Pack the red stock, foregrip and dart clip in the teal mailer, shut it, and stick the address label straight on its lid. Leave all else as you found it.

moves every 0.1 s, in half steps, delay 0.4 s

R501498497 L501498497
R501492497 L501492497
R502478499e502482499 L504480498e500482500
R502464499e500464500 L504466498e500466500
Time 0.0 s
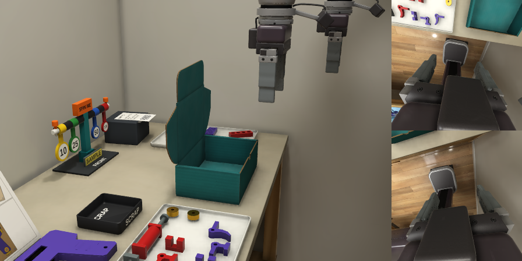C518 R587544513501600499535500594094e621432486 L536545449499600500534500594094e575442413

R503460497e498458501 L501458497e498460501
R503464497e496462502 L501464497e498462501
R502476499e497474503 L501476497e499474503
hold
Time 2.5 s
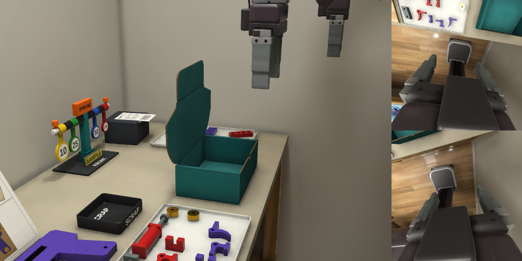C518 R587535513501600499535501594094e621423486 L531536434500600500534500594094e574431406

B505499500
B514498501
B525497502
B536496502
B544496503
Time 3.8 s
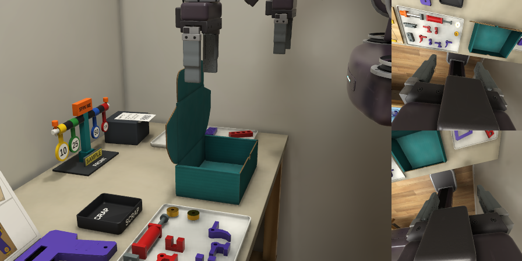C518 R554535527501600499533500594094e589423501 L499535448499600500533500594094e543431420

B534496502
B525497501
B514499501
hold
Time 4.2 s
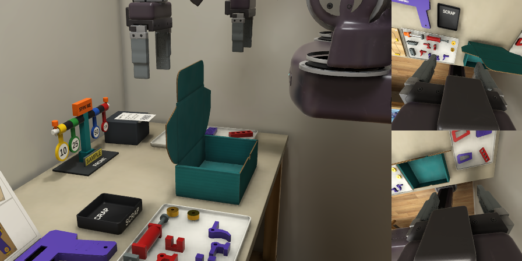C518 R530535537501600499532501595094e566423511 L476536458500600500532500595094e520431430

hold
hold
hold
hold
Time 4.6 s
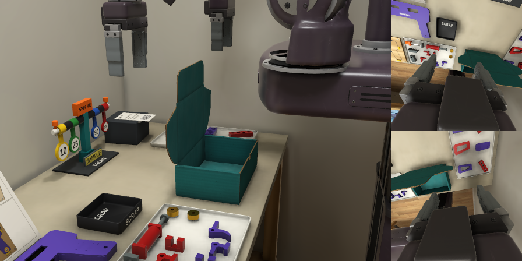C518 R519535542501600499532501595094e555423516 L466536462500600500531500595094e510431434

hold
hold
hold
hold
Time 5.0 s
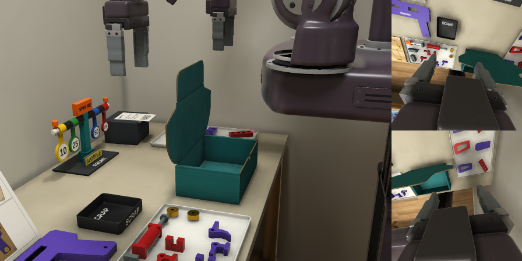C518 R520534541501600499532500595094e555423516 L467535461499600500531500595094e510431434

hold
R495514504500512500500
R491530509500524500500
R490538511500530500500
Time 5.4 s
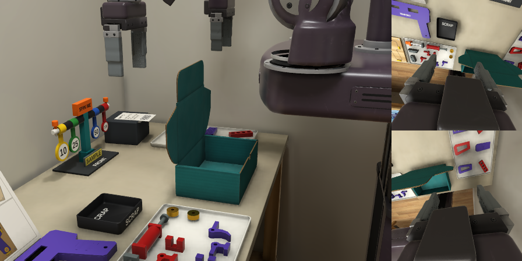C518 R520535542501600499532501595094e555423516 L466535462500600500531500595094e510431434

R489542514501534502497
R489544514501536502500
R490544511501536502497
R488542512501534502500
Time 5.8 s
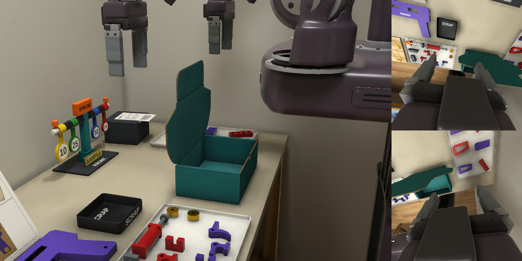C518 R519538543501600499540500592094e551425518 L466535462499600500531500595094e510431435

R488542512500534500500
R489544514500536500500
R489544514501536502500
R489542514503534501500
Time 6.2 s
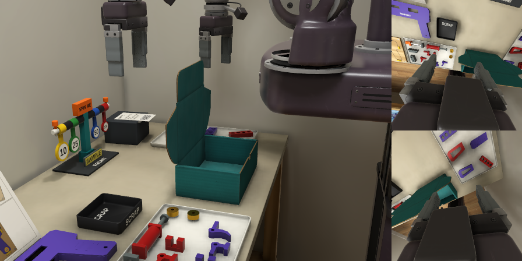C518 R516548546501600499563500577090e543430525 L466535462499600500531500595094e510431434

R488542512503534501496
R488542512501534502500
R488542512501536502500
R487542515501536502500
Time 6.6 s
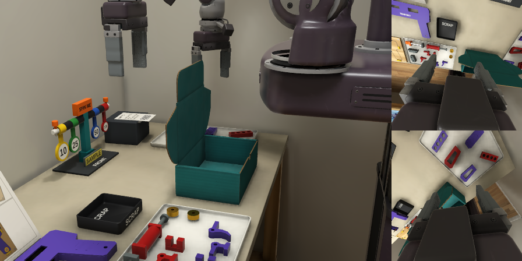C518 R513559549501600499582500557090e535437532 L466535462499600500531500595094e510431434

R487544515501534502500
R488544512501534502500
R488542512500534500497
R488542512500534500500
